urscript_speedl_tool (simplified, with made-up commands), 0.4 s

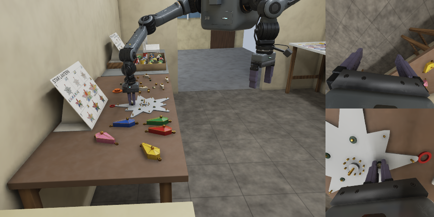R -205 523 1338, 0 100 0, -100 0 -2, 13. L 398 302 953, 0 100 0, -81 0 -59, 94. Base. Camera 545, -1 39 92, 100 4 0

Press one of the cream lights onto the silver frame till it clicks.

right: speedl(in_tool([0.000, 0.000, -0.022, 0.00, 0.00, 0.00]), a=5)
right: rq_move(255)
left: speedl(in_tool([0.000, 0.000, 0.000, 0.00, 0.00, 0.00]), a=5)
left: rq_move(0)
set_base([0.000, 0.000, 0.000])
